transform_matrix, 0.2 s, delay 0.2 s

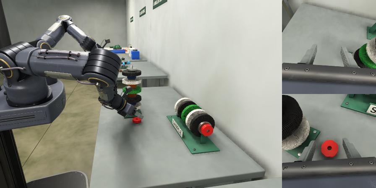R 529 -107 51, 72 26 -65, 34 -94 0, 67. L 506 199 266, 76 -1 -65, -1 -100 0, 59. Base. Camera 247 -937 467, 33 89 -32, 94 -35 0
right matrix: 0.609 0.336 0.718 0.529 0.215 -0.942 0.259 -0.107 0.763 -0.003 -0.646 0.051; gripper: 0.067
left matrix: 0.645 -0.007 0.764 0.506 -0.005 -1.000 -0.005 0.199 0.764 0.000 -0.645 0.266; gripper: 0.059
base: 0.000 0.000 0.000

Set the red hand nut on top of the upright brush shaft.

right matrix: 0.612 0.328 0.720 0.529 0.210 -0.945 0.252 -0.107 0.763 -0.003 -0.647 0.024
left matrix: 0.645 -0.007 0.764 0.506 -0.004 -1.000 -0.005 0.199 0.764 0.000 -0.645 0.266; gripper: 0.058
